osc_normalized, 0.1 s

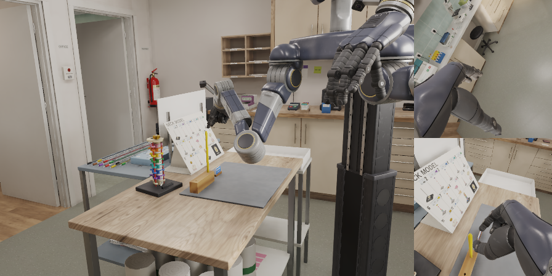R 238 -537 286, 33 -38 -86, -76 -65 0, 11, tips 15 27 124, 16 63 125, 6 44 74, -10 40 66, -22 39 59. L 364 380 499, 0 0 -100, -100 0 0, 96, tips 15 12 123, 21 -106 124, 4 -106 125, -13 -107 122, -28 -104 102. Base. Camera 831 805 565, -38 -90 -23, -92 40 -4

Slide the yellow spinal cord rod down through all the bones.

[0.000, 0.000, 0.000, 0.000, 0.000, 0.000, 0.94, -0.006, -0.067, 0.026, -0.012, 0.087, 0.028, 0.000, 0.000, 0.025, -0.002, 0.000, 0.019, 0.006, 0.000, 0.013, 0.000, 0.000, 0.000, 0.000, 0.000, 0.000, -1.00, 0.000, 0.000, 0.000, 0.000, 0.000, 0.000, 0.000, 0.000, 0.000, 0.000, 0.000, 0.000, 0.000, 0.000, 0.000, 0.000, 0.000, 0.000]
